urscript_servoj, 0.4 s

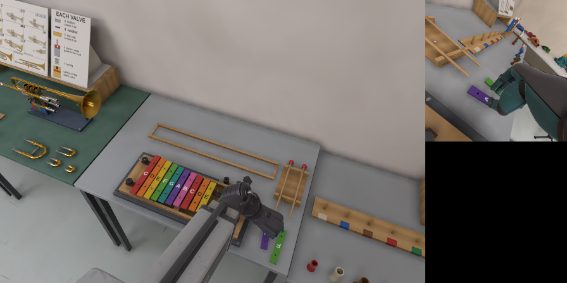R joints -15 67 23 -41 -62 97, 574 31 51, 5 2 -100, 46 -89 1, 16, tips 15 32 122, 24 63 123, 6 63 123, -9 31 78, -19 32 71. Torso joints 701. Base. Camera 130 -120 1000, 48 44 -76, 68 -73 1
servoj([-0.2588, 1.1779, 0.023, -0.7232, -1.0875, 1.6887])
rq_move(211)
set_thumb([0.015, 0.032, 0.122])
set_index([0.024, 0.063, 0.123])
set_middle([0.006, 0.063, 0.123])
set_ring([-0.009, 0.031, 0.078])
set_little([-0.019, 0.032, 0.071])
set_torso([0.701])
set_base([0.000, 0.000, 0.0000])

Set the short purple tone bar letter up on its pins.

servoj([-0.2580, 1.1262, 0.036, -0.7462, -1.0474, 1.7415])
set_little([-0.018, 0.032, 0.071])
set_base([0.000, 0.000, 0.0001])
